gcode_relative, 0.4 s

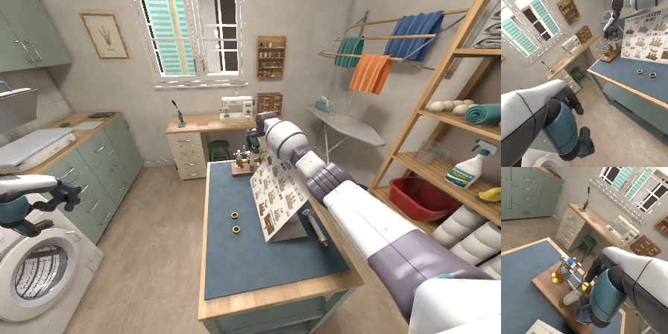R 982 -191 188, -1 -2 -100, 97 25 -1, 15, tips 24 32 133, 26 82 135, 9 54 92. L 483 420 343, -1 0 -100, -95 30 1, 17, tips 24 -32 133, 25 -85 135, 8 -54 93. Base. Camera 124 -17 707, 79 -15 -59, -18 -98 0

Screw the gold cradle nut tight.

T1 G91 G1 X0.3 Y0.4 Z-0.3 A0.1 B0.2 C7.6 S0.0
T1 M100 (thumb) 0.3 2.6 -1.8
T1 M100 (index) 0.3 -5.1 -2.4
T1 M100 (middle) 0.0 0.0 -1.6
T2 G91 G1 X0.0 Y0.0 Z0.0 A0.0 B0.0 C0.0 S17.3
